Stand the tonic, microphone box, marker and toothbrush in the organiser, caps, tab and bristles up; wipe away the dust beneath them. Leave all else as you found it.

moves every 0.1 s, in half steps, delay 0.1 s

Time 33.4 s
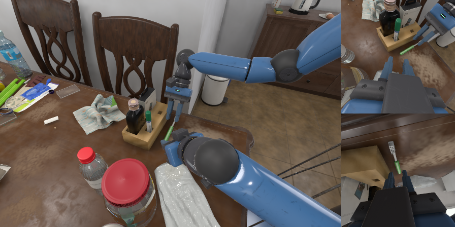C546 R506628359481581444594499466024e590566361 L503610320469569565590499544029e591579244

L512502477500514500500
L504502493500504500500
hold
L499500502
hold
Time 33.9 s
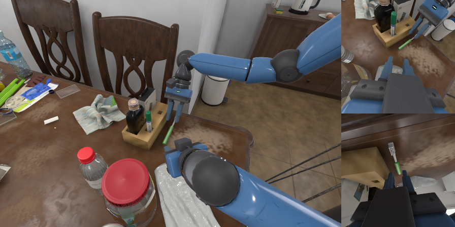C546 R506628360480581444594500466024e590566361 L506610316475569568594499535029e593579243

hold
L501500498
hold
hold
L500500500
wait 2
R499506496
R496516492500502500500
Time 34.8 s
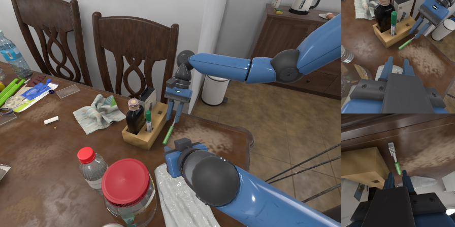C546 R506628360480581444594500466024e590566361 L505610316475569568593499536029e592579243

R496526488
R494532485
R494532485
R496526488
R497514495
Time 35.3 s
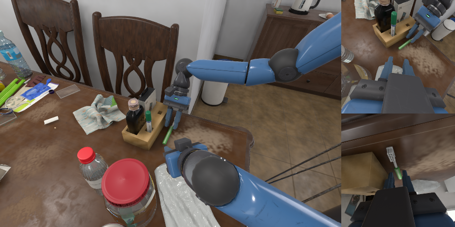C546 R505636356480581444594499465024e587565361 L505610316475569568593499536029e592579243

hold
hold
R500500500502500501475
hold
R501500498500500500500
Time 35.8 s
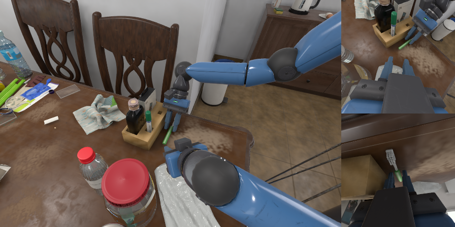C546 R504638356480581445594500465024e587565361 L505610316475569568593499536029e592579243

hold
hold
hold
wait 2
R502478501
R504456501503498503500
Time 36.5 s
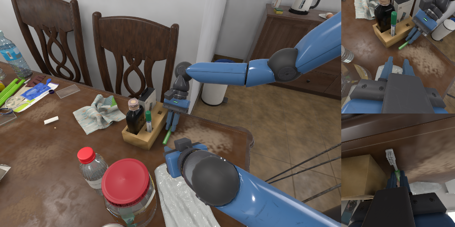C546 R504638355480581445594500465012e587565360 L505610316475569568593499536029e592579243

R508442503513490513500
R514434503522482522500
R517434506532476530500
R516438510539472534500
R509448511542470531500
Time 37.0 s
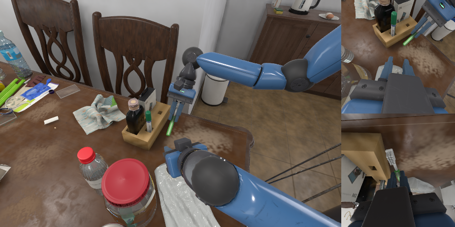C546 R507622357472586456596520478012e598571355 L505610316475569568593499536029e592579243

R499456515545470528500
R490464516548468527500
R485468518549468525500
R485470518549470523500
R484470518549472523500
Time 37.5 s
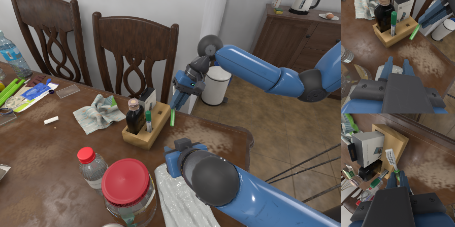C546 R506610361457589484586546522012e607575350 L505610316475569568593499536029e592579243

R482472517550472521500
R480474516550470521500
R480476515552470520500
R479478512552470520500
R480484510554472516500
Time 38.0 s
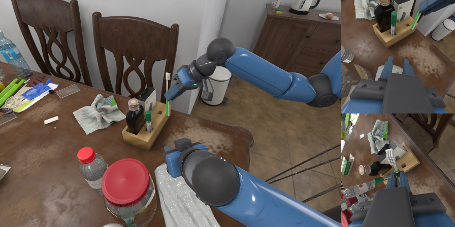C546 R501603366440579511564540566012e613577346 L505610316475569568593499536029e592579243

R480488508555474512500
R482496504550478508500
R483506501542482506500
R488518498528488503500
R496526501516494501500
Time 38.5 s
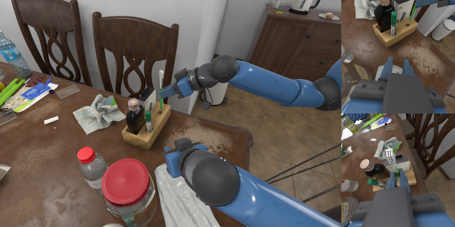C546 R496601367427562530542506590012e617578344 L505610316475569568593499536029e592579243

R500518500
hold
hold
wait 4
R499498502
hold
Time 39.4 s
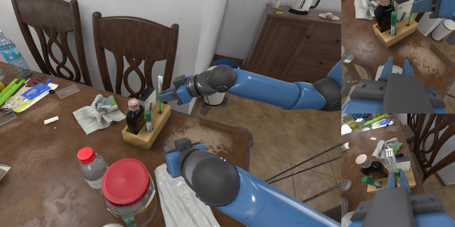C546 R495604367426559532540500592012e618578344 L505610316475569568593499536029e592579243

hold
hold
R501508498501500503500
R501518498
R501522498
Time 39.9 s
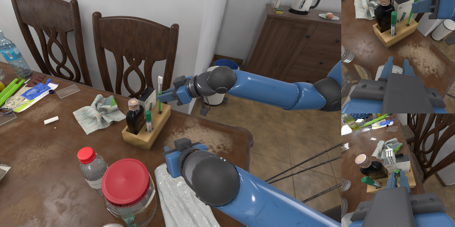C546 R495606367425558532540500592012e618578344 L505610316475569568593499536029e592579243

R501520498
R500526500
R500534500
R500538500
R500538500
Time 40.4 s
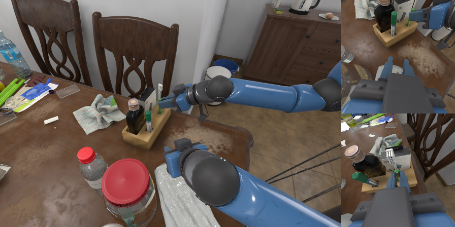C546 R495614367425558533540500592012e618578344 L505610316475569568593499536029e592579243

R500534500
R500526500
R502514501
hold
hold
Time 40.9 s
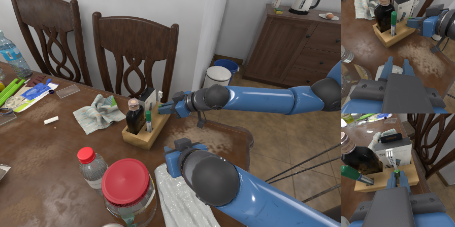C546 R495620367425558532540500592012e618578344 L505610316475569568593499536029e592579243

hold
R500500500500500500513 L500482500
R503498499 L500462500
R513490494 L500454500
R525480489 L502458501
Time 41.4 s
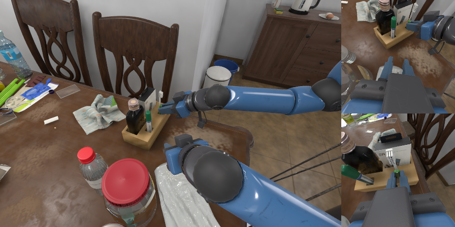C546 R495620367425558532540500592012e618578344 L505605316475569568593499536029e592579243

R542472487498504499500 L502474501
R554468489497510497540
R559474499496520494540
R562482510492528491540
R560484516491532489500
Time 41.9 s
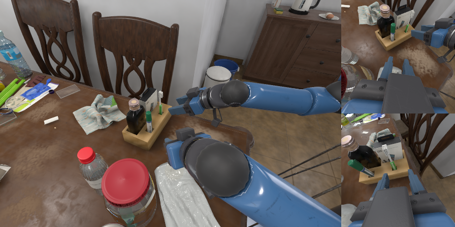C546 R509613365431561539550501587061e628579343 L506600316475569568593499536029e591579244

R558488515491532489500
R549490512492526491500
R533492509496518494500
R517496506499510497500
hold
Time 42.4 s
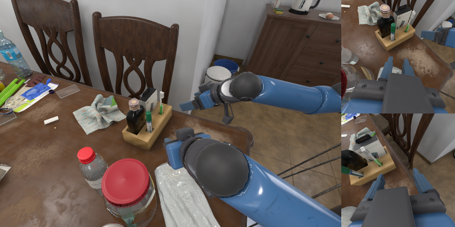C546 R522610369446569548568502573079e632579343 L506600316475569568593499536029e591579244

R500500500
hold
hold
B500499501
B499496505
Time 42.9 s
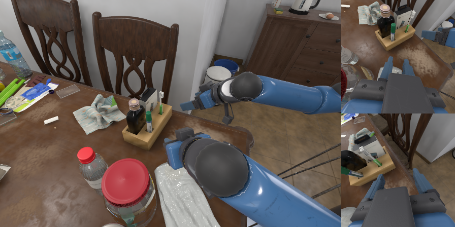C546 R522610369447569549569502573079e633579343 L505600316475569568593499536029e591579244

B497491511
B496487517
B495482523
B494478528
B493474533
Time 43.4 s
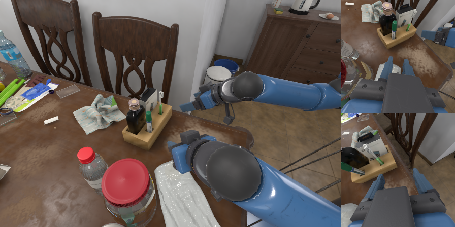C546 R521610367444569545564502577079e633579348 L508600314471569566591499541029e597579246

B493471538
B492467544
B491464548
B490460552
B489457556
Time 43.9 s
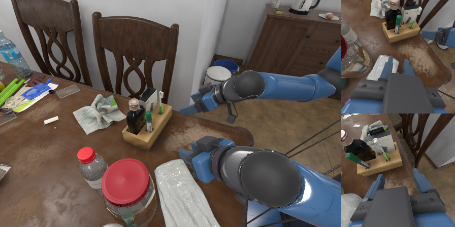C546 R519610364437569536551502586079e633579362 L515600308460569560583499556029e613579256

B489455559
B489453562
B488450565
B488448566
B488448568
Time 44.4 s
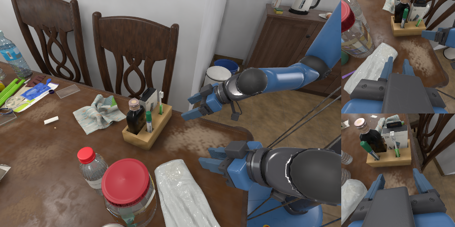C546 R518610358430569519529502596079e629579383 L528600303447569549567499574029e634579275

B488447570
B487446570
R498500499501500498500 B487445571
B487446570
B488447569
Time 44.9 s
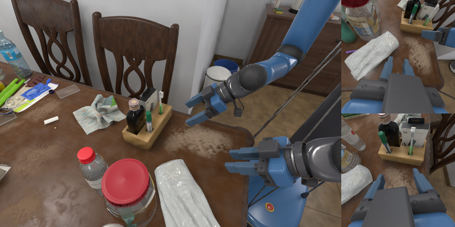C546 R519610351428569500502502600079e619579405 L543600301435569533545499589029e653579303

B488448568
B488449567
B488451564
B489453562
B489455559
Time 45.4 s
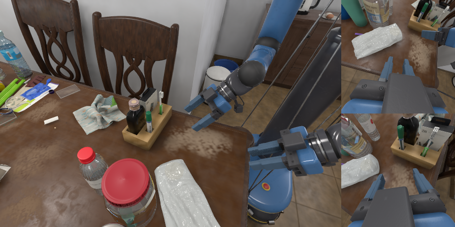C546 R521610345430570482476502597079e603579423 L556600303429569515520499598029e663579333

B490457555
B490461551
B491464547
B492467543
R503500499 B492471538
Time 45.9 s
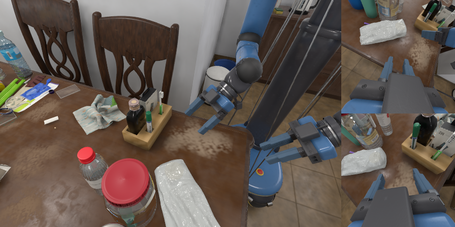C546 R523610341436570468457502590079e588579434 L566600307428569500500499600029e665579359

B493476532
B494479527
B496483522
L501500498 B497488516
B498492511
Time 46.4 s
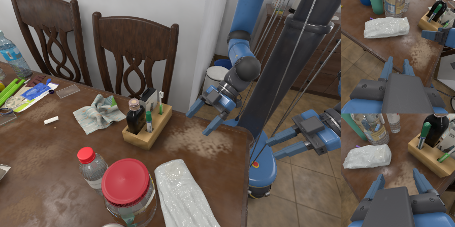C546 R525610339440569461447502585079e578579439 L572600310428569492489500599029e663579374

hold
hold
hold
hold
hold
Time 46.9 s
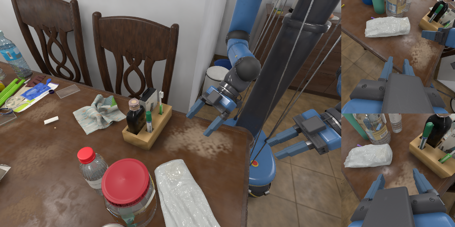C546 R525610339440570460446501584079e576579440 L572600310428569492488499599029e663579376

hold
R492488512500502500500
R483474526500504500500
R473458542501506498500
R463444555501508498500
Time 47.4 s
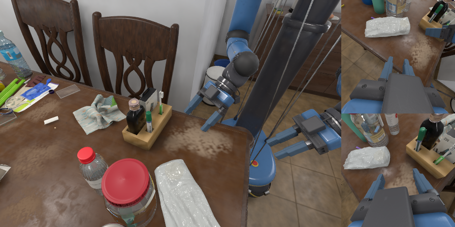C546 R522607343440570462448502585079e577579441 L572600310428569492488499599029e663579376

R451440564501508498500
R439440568501510496500
R432444566501510496500
R425450561502510494500
R417458559502512494500
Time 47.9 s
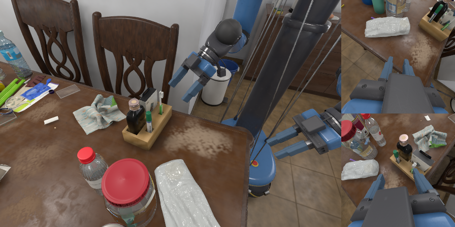C546 R506591360439572467455503589079e579579444 L572600310428569492488499599029e663579376

R410464554502512494500
R406476549503510492500
R403490545502508494500
R400510540501508496500
R401528532503506499500
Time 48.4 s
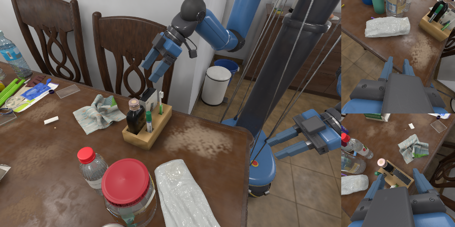C546 R481584374442577473463505593079e570579435 L572600310428569492488499599029e663579376

R403542524504504499500
R406554517502504501500
R410562512501502503500
R415566507503502503500
R422564507503502503500
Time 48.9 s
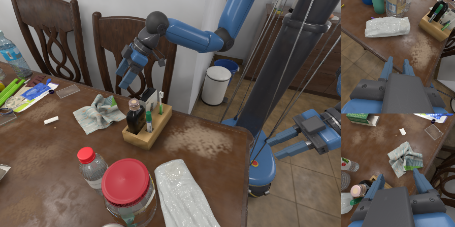C546 R454599380441577477466503594079e557576430 L572600310428569492488499599029e663579376

R430558506
R446546503501500503500
R464532501501500503500
R483516501
hold
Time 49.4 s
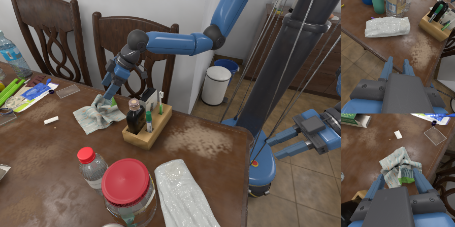C546 R439611381440577478467500594079e547573427 L572600310428569492488499599029e663579376

hold
hold
hold
R501500498
R501500496
hold
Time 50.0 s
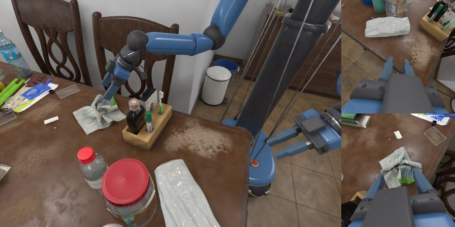C546 R439611381440577478467500594079e547573427 L572600310428569492488499599029e663579376

hold
hold
R492512497
R483528494
R473544491
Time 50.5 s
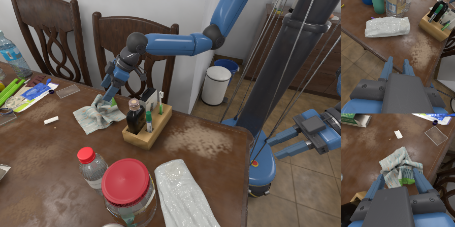C546 R438613380440577478467500594079e546573426 L572600310428569492488499599029e663579376

R468554487
R467556487
R470556488501500503500
R474552489
R477546492500500500500
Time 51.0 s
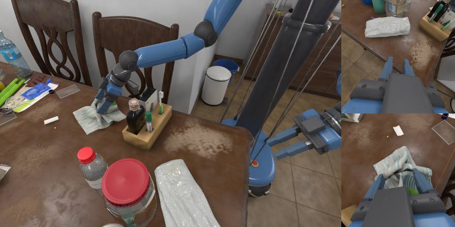C546 R429629377439576479467500594079e537568422 L572600310428569492488499599029e663579376

R487536496
R496530499
R500516500
hold
R500498500
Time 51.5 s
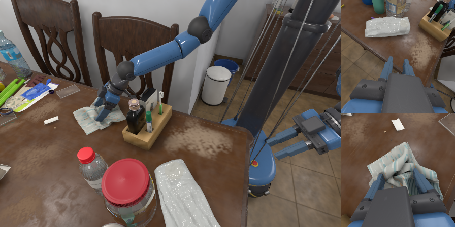C546 R426636376439576479467500594079e531564419 L572600310428569492488499599029e663579376

R500500500500500500490
R500500500500500500490
R500500500500500500490
hold
R500498500500500500490
R500498500500500500490
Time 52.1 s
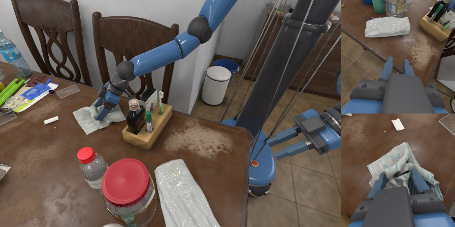C546 R426636376439576479467500594067e530564419 L572600310428569492488499599029e663579376

R500498500500500500490
R500500500500500500490
R500500500500500500490
R500500500500500500490
R500498500500500500490
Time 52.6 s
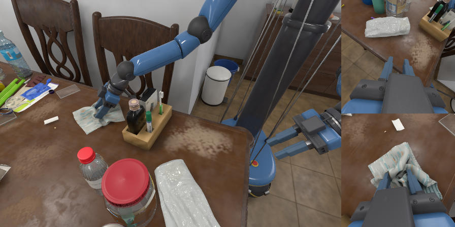C546 R426636376439576479467500594041e530564419 L572600310428569492488499599029e663579376

R500498500500500500490
R502500501500500500490
R502500501500500500490
R500500500500500500490
R500500500500500500490
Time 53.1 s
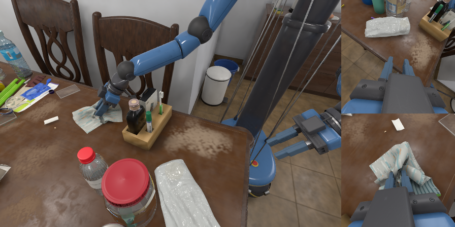C546 R427636376439576479467500594017e531564419 L572600310428569492488499599029e663579376

R500498500500500500491
R500500500500500500495
hold
hold
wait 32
R507482504
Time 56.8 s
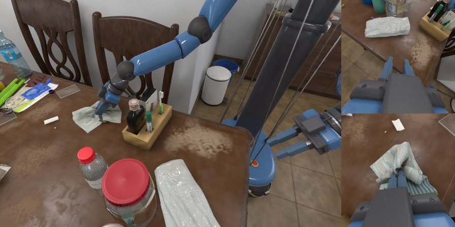C546 R426636376439576479467500594006e530564419 L572600310428569492488499599029e663579376

R515460507
R523436508
R528418510
R530408510
R533404509
